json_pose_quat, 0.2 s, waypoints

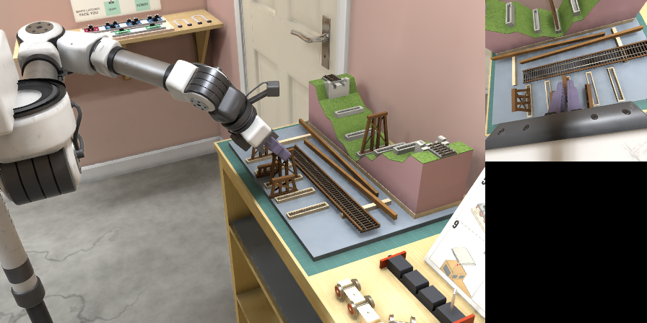R 678 116 88, 64 0 -77, 1 -100 1, 7. Camera 343 -673 589, 26 82 -52, 94 -34 -7
{"arm": {"position": [0.678, 0.116, 0.088], "rotation": [0.001, 0.940, 0.005, 0.341], "gripper": 0.007}}

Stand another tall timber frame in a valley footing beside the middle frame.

{"arm": {"position": [0.678, 0.116, 0.098], "gripper": 0.006}}
